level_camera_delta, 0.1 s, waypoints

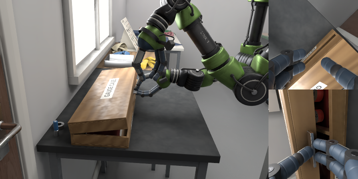R 28 369 940, -85 52 4, 52 85 -3, 0, tips 0 -8 144, 12 9 146, -12 9 147. L 51 228 705, -3 100 5, -84 0 -55, 23, tips 0 21 145, 12 -19 147, -12 -19 147. Base. Camera 464, 1 36 93, 100 -3 0

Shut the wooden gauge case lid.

R505514500500500502500t500511495i500487494m500487494 L474491480501477503501t500500500i500500499m500500499 B500500500
